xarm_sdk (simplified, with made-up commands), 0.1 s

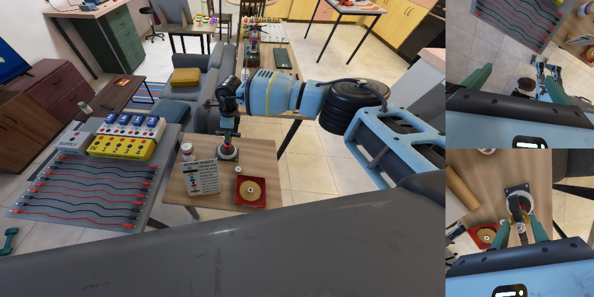R 581 -101 163, -1 -1 -100, 96 -27 0, 42. L 309 430 510, 0 0 -100, 0 -100 0, 110. Base. Head -9 55. Camera 171 -12 652, 56 -9 -82, -16 -99 0
right.set_servo_cartesian([580.6, -101.4, 162.8, -179.8, 0.5, 74.3])
right.set_gripper_position(326)
left.set_servo_cartesian([309.1, 429.8, 509.9, -179.9, 0.2, 0.0])
left.set_gripper_position(850)
base.move(0.0, 0.0, 0.0)
head.move(-9.4, 55.1)

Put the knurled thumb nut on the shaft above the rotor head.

right.set_servo_cartesian([580.6, -101.3, 176.0, -179.8, 0.4, 74.3])
left.set_servo_cartesian([308.9, 429.8, 509.9, -179.9, 0.2, 0.1])
base.move(-0.1, -0.2, 0.0)
